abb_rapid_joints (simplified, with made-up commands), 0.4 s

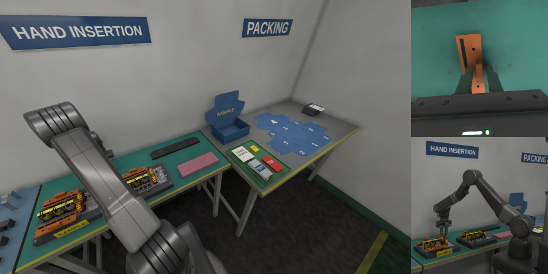R joints -19 60 63 0 57 21, 669 146 23, 0 0 -100, -2 -100 0, 26. Torso joints 447. Base. Camera -94 -44 701, 67 -41 -62, -52 -85 0
MoveAbsJ [-19.5,60.0,63.0,-0.1,57.0,20.6], v10, fine, tool0;
g_MoveTo 25.9;
Set_torso [447.2];
Set_base [0.0,0.0,0.0];

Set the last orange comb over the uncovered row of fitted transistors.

MoveAbsJ [-19.5,60.3,63.0,-0.1,56.9,20.6], v10, fine, tool0;
g_MoveTo 0.0;
Set_base [-0.2,-0.2,0.0];
